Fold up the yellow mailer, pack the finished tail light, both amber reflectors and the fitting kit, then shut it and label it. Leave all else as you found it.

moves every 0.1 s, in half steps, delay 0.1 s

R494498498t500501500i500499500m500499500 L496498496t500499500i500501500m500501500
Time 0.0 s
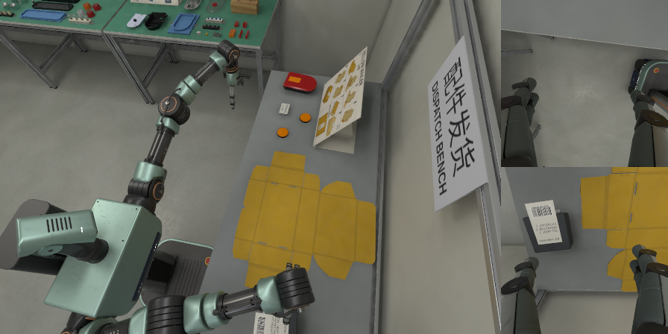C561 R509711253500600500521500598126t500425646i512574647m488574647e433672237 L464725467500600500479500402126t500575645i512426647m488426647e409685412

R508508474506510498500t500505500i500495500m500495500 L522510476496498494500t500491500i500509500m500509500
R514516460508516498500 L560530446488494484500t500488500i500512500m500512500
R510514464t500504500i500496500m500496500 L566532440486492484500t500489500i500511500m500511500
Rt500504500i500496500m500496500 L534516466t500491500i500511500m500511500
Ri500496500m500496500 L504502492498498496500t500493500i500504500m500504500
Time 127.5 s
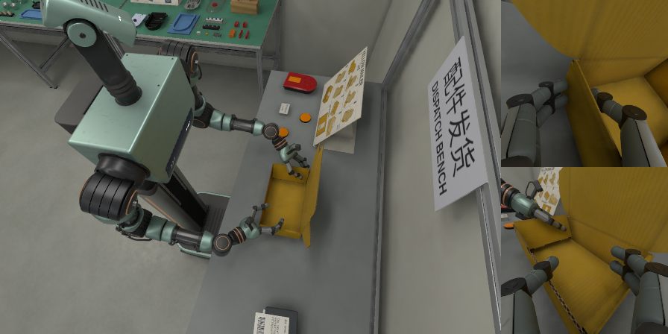C561 R500746324581522554557489419072t500455645i512544647m488544647e380708309 L534756371553553434440469427027t500512645i512468646m488468647e427712428

Rt500497500 Li500508499m500502500
Rt500497500 Li500511499m500507500
Li500509501m500509501
hold
Rm500500501 Li500506501m500505500
Li500509500m500507499
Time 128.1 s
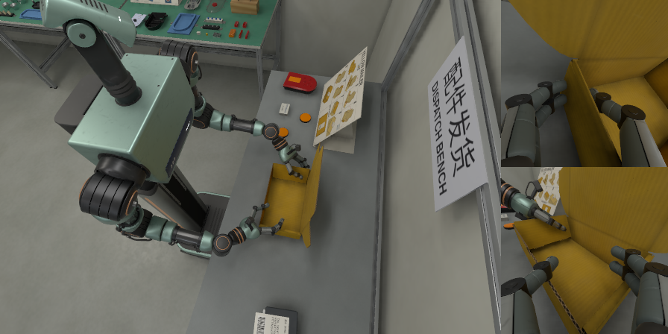C561 R500746324581522554557489419072t500454645i512544647m488543646e380708309 L534756371553553434440469426026t500511645i512469647m488468647e427712427

Li500512499m500509498
Lm500511497
L502504496i500514498m500512497
L502512494i500515497m500513497
L500520494
L498528494
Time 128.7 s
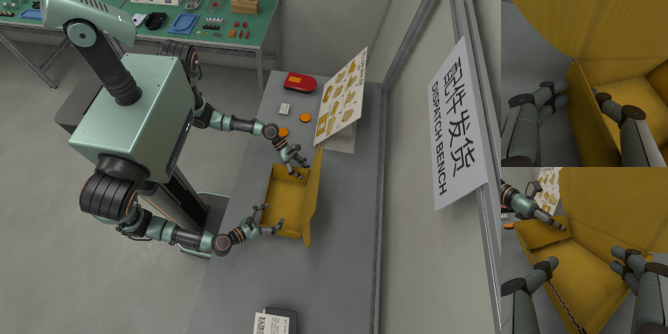C561 R500746324581522554557489419073t500455645i512544647m488545647e380708309 L534757372554553434440469426025t500512645i512471647m488470646e427712427

L496538494
L494546492i500501500m500499501
L494550494500504504500m500497502
Rm500498500 L494536494i500501501
L498518498i500504501m500499502
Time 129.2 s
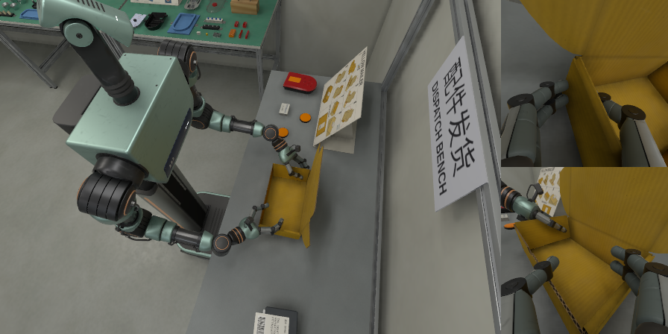C561 R500746324581522554557488419073t500455645i512544647m488545647e380708310 L534758371554553435441469426022t500509643i512470646m488469647e428712426

L502500498i500507501m500503501
L504486500i500511500m500506500
L504486498
Li500505498m500503498
Rt500499501 Li500503498m500501498
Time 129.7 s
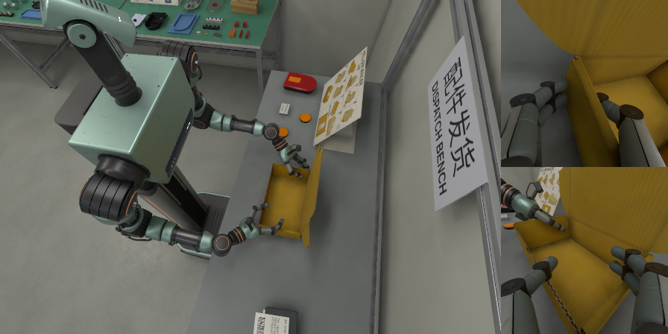C561 R500746324581522554557489419073t500453645i512544647m488544647e380708309 L534757372553554435441469426020t500506642i512470649m488469648e427712427

Li500502498m500500498
Li500504497m500502497
Rt500499500 Lt500499501i500507497m500504498
Rm500500499 Lt500484491i500510497m500507498
Li500513498m500508500
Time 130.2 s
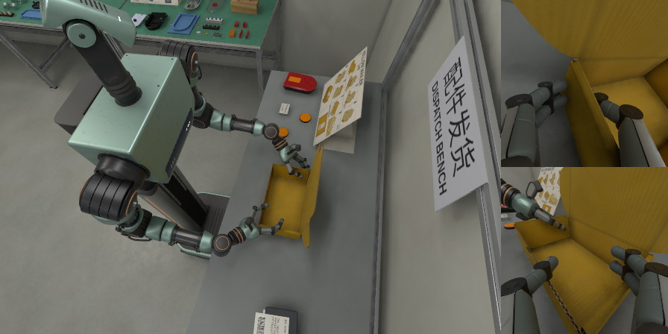C561 R500746324581522554557489419073t500454646i512544647m488544647e380708309 L534756371553553433439468427021t500506643i512469646m488468645e427712428

L502500498i500512499m500508501
Rm500500501 Li500510500m500507502
Li500510500m500507502
Li500510500m500507502
hold
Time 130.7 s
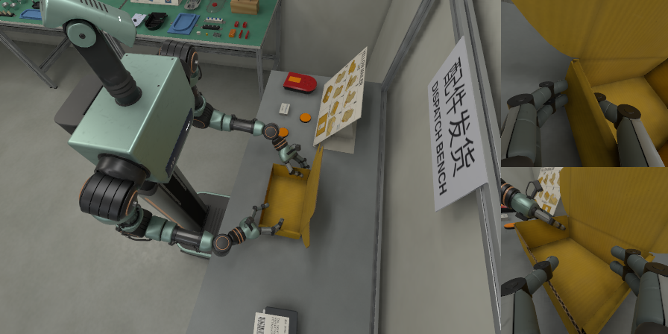C561 R500746324581522554557489419073t500455646i512544647m488544646e380708309 L534756371553553434440469427016t500503642i512470647m488469647e427712428

hold
hold
L502512496
L502522496
L500532496
L498540496
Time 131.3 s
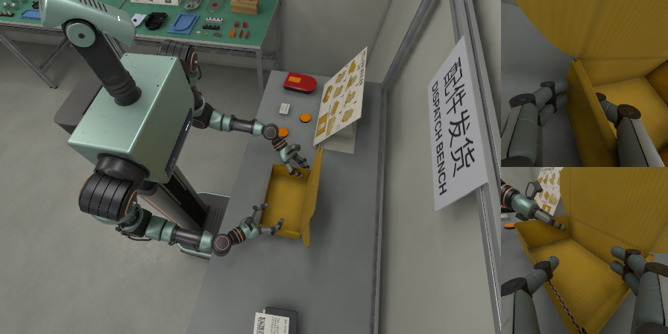C561 R500746324581522554557489419072t500455646i512544647m488545647e380708309 L534757371554552434440469426016t500503642i512471647m488469649e427712427

L496548496
Rt500498499 L494554496i500503499m500498498
L494554498i500504498m500495498
Lm500494498
Rt500498500 Li500509497m500497497
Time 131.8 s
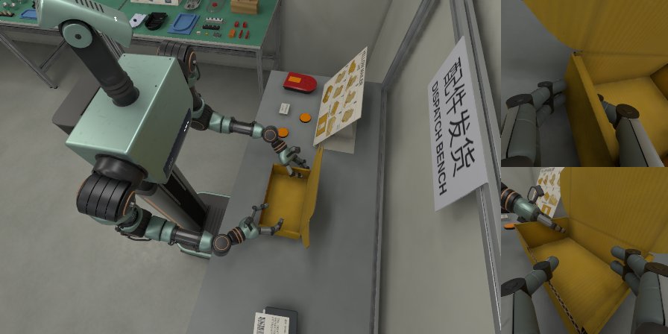C561 R500746324582522554557488418073t500455645i512544647m488545647e380708310 L534759370555554436442469424014t500497638i512467647m488465648e428712425

Li500514497m500500498
Lt500509506i500497500m500489499
Lt500513504i500484501m500486500
Lt500514505m500488501
Lt500512501i500484500
